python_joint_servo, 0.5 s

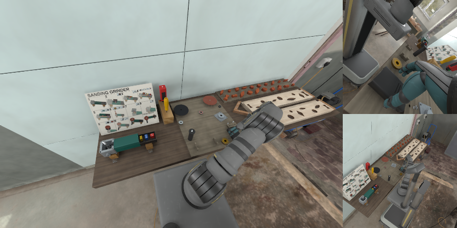R joints 70 54 9 65 10 94 -153, 270 -365 44, 0 0 -100, 5 100 0, 72, tips 12 -3 104, 18 81 105, 3 82 105. Torso joints 586. Base. Camera 14 137 675, 63 -17 -76, -27 -96 0
arm.servo_j([1.226, 0.950, 0.155, 1.135, 0.176, 1.633, -2.663])
arm.gripper.move(0.072)
arm.move_thumb(0.012, -0.003, 0.104)
arm.move_index(0.018, 0.081, 0.105)
arm.move_middle(0.003, 0.082, 0.105)
torso.move(0.586)
base.move(0.000, 0.000, 0.000)

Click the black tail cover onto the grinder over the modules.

arm.servo_j([1.225, 0.982, 0.153, 1.141, 0.172, 1.596, -2.674])
